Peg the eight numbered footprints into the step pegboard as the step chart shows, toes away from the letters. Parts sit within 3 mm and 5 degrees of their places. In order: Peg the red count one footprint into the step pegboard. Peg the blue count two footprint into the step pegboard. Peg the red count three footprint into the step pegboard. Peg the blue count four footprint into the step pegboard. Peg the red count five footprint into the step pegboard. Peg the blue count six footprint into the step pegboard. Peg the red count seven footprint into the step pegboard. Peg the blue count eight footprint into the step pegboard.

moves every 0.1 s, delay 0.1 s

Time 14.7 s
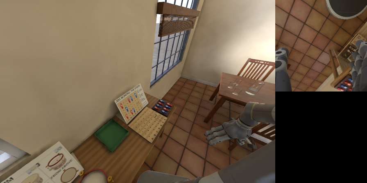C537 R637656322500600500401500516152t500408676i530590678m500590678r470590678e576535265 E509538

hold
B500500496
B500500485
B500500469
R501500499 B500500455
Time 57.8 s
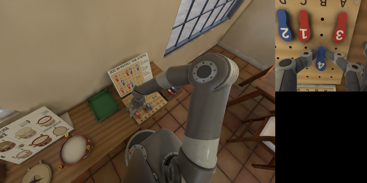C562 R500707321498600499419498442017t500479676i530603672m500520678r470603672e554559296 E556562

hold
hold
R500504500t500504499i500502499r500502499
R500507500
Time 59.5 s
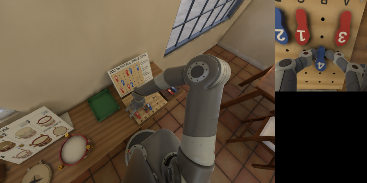C562 R500712321498600499419498442018t500479676i530610668m500520678r470610668e552562299 E556562

Rt500496500m500504500
hold
Rt500496500m500501500
hold
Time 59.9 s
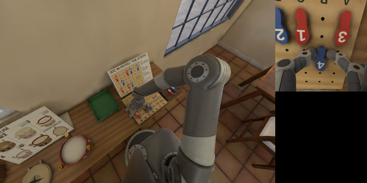C562 R500712321498600499419498442024t500476676i530610668m500524678r470610668e552562299 E556562

R500497500t500497500
R500491500
R504485501t500499500i500506496r500506496
R511481504t500501500i500510493r500510493
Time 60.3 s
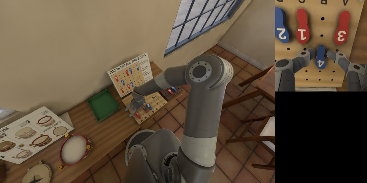C562 R500710321498600499419498442028t500473676i530610668m500524678r470610668e553561298 E556562

R522483509i500511491r500511491
R533489514i500508493r500508493
R542495518i500505495r500505496
R545498520i500504497r500503497
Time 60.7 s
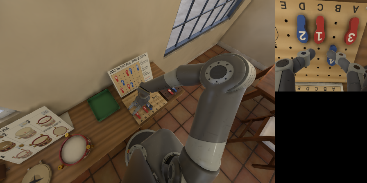C562 R511703326498600499419498442027t500474676i530622659m500524678r470619662e561556293 E556562

R546500520r500505496e532506494
R545501519r500503497
R546500520
R545500519
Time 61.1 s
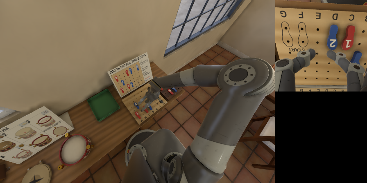C562 R531703334498600499419497442027t500474676i530625657m500524678r470624658e575558290 E556562

R545500520
R546500520
R546500520
R546500519
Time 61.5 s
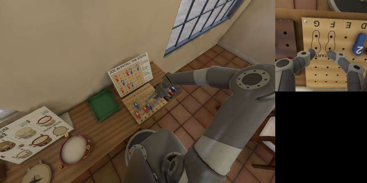C562 R552703343498600499419497442027t500474676i530625657m500524678r470625657e587561286 E556562

R546500519
R546501520500499499500
R543501519
R540502517
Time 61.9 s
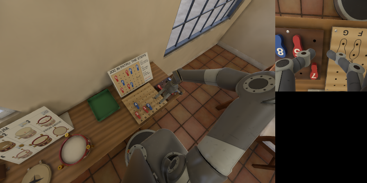C562 R572704352498600498419497441027t500474676i530625657m500524678r470625657e595566284 E556562

R534503515
R524505511
R515506506
R507505503
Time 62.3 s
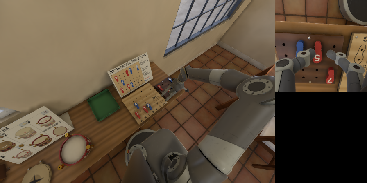C562 R585705357498600498419497441027t500474676i530625657m500524678r470625657e601572284 E556562

R502503501
R500501500
hold
hold
R500505500
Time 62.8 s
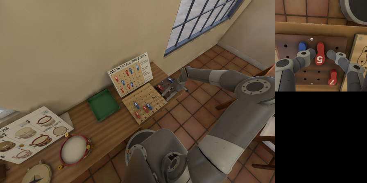C562 R586707358499600498419498441027t500474676i530625657m500524678r470625657e601573285 E556562

R500510500500501500500
R500513500
R500512500
R500510500
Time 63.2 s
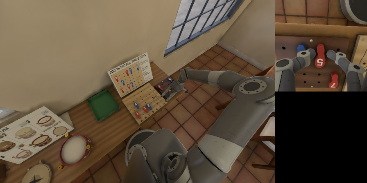C562 R586710358499600498419498442027t500474676i530625657m500524678r470625657e601576286 E556562

R500507500
hold
hold
Rt500504500m500495500
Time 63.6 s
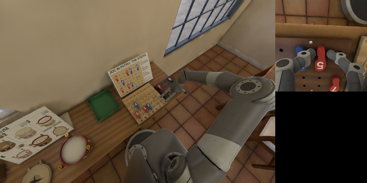C562 R587713358499600499419498442026t500474676i530625657m500524678r470625657e601577287 E556562

Rt500505500m500494500
Rt500505500
Rt500505500m500494500
Rt500502499m500496498r500499501
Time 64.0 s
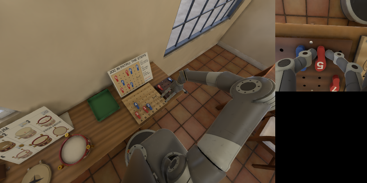C562 R587713358499600499419498442019t500478676i530625657m500520679r470625657e601577287 E556562

Rt500505498i500497503m500492497r500494505
Ri500492506r500493506
R499496499t500506498i500491508m500492497r500492506
R499490499i500492506r500492506
R497481499t500504499i500492506m500494498r500492506e502490492
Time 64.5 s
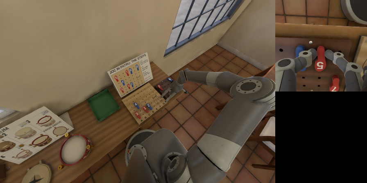C562 R586713358499600499419498442017t500478676i530618663m500519678r470618662e601577287 E556562

R492476498i500495503m500495499r500493505e500486491
R479478495i500497502e492482495
R464485491i500498501
R455492489m500494498r500499500
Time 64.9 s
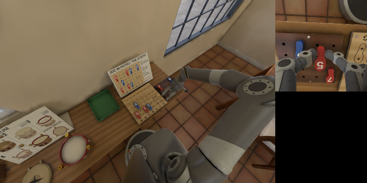C562 R579703356499600499419498442017t500478676i530611668m500519679r470609669e598569284 E556562

R453497487
R452499487t500503499r500501499
R452499487
R452500487t500504499m500493498r500501500
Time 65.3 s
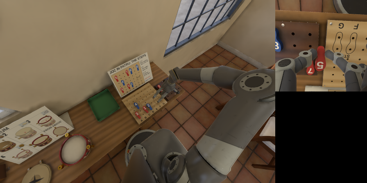C562 R561702351499600499419498442017t500478676i530609668m500519679r470609669e591565286 E556562

R452500487i500499501m500493497r500499501
R452500487t500505498i500497502m500492497r500497502
R452499487i500495503m500491497r500494503
R452499488m500492497r500494504
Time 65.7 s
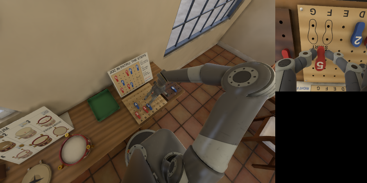C562 R540702346499600499419498442017t500478676i530609669m500518678r470609669e581562290 E556562

R452499488i500495503r500495503
R452500487i500495502r500496502
R452500487
R452500487
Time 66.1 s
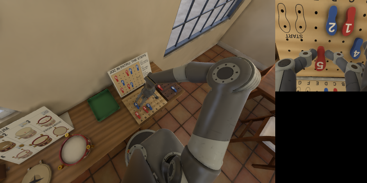C562 R519702341499600499419498442017t500478676i530603673m500518678r470602673e568561295 E556562

R452499487e475504508
R452499487
R453500487
R456503488
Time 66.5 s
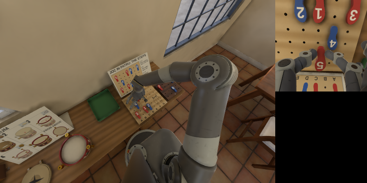C562 R497701335499600498419498442017t500478676i530600673m500518678r470601673e556562298 E556562

R461506490
R473510492
R484512496m500493498
R493510498i500501500
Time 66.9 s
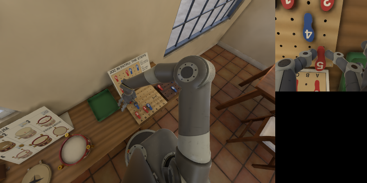C562 R480704331499600498419498442017t500478676i530600673m500518678r470601673e544565301 E556562

R498506499t500504499i500503499m500494498r500503499
R500502500t500503499i500505497m500495498r500505497
Ri500506497r500506497
Ri500506497r500506497
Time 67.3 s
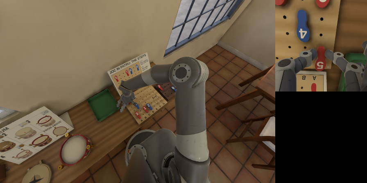C562 R478707330499600498419498442017t500478676i530603672m500519678r470603672e542567303 E556562

hold
R500500500
R500503500
R500507500i500501499m500494498r500501499
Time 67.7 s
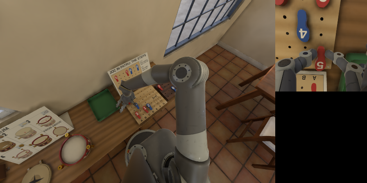C562 R478708330499600499419498442017t500478676i530609669m500519678r470609669e542568303 E556562

R500507500
R500506500
R500506500
R500506500
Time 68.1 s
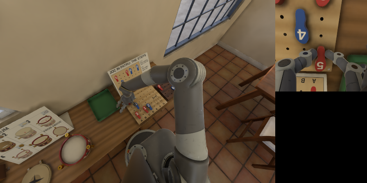C562 R478711330499600498419498442017t500478676i530610668m500519678r470610668e541569304 E556562

R500505500
hold
R500501500
hold
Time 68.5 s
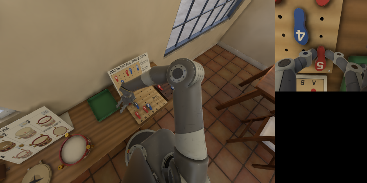C562 R478712330498600498419498442017t500478676i530610668m500519678r470611668e541570305 E556562

Rt500504499i500499501m500493498r500498501
R500500500501500500500t500505499i500497502r500496502
Ri500495503m500492497r500494503
Ri500495503m500491497r500493504
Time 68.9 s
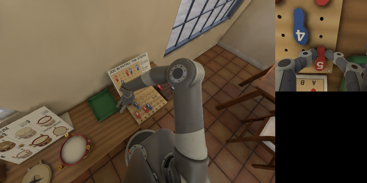C562 R478712330498600499419498442017t500478676i530609669m500519678r470610668e541570305 E556562

Rt500504499m500494498r500496503
Rt500501499i500501499m500498499r500501500
Rt500499500i500503498m500501500r500502499
Rt500498500m500502500
Rt500497500m500503500r500501499
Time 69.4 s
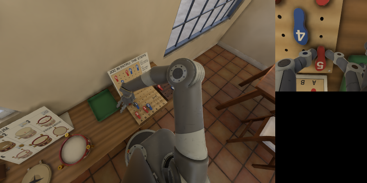C562 R478712330498600499419498442019t500477676i530607670m500520678r470609669e541570304 E556562

Rt500497500m500503500
Rt500497500
hold
Rt500498500
R500494500
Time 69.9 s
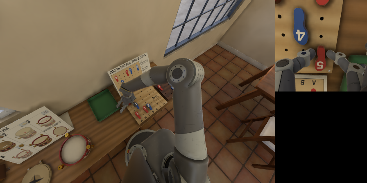C562 R478712330498600499419498442026t500474676i530608669m500523678r470609668e541570304 E556562

R501488500
R507483503t500501500i500508495r500507495
R514481507i500512492r500511493
R526485514i500513491r500511493
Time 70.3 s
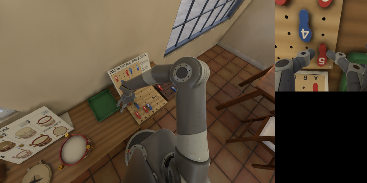C562 R481706332498600499419498442026t500474676i530614665m500523678r470615664e545566302 E556562

R537492520i500509493r500508494
R543497524i500505495r500504496
R544499525r500503497
R544500525i500503497r500502498
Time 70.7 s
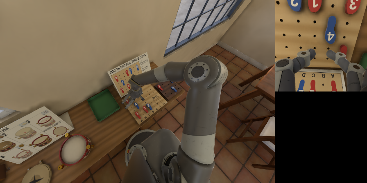C562 R497703340498600499419498442026t500474676i530622660m500523678r470622659e554565300 E556562

R545500526i500503497r500505496
R546500525i500503497
R545501525i500503497r500503497
R545501525i500503497e526510498
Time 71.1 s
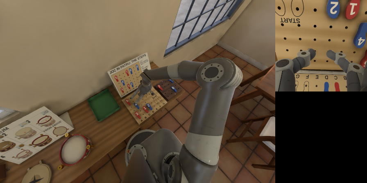C562 R517703351498600499419498442026t500474676i530619662m500523678r470625657e566566299 E556562

R545500525i500503497
R545500525i500503497
R544500525i500503497
R545500525
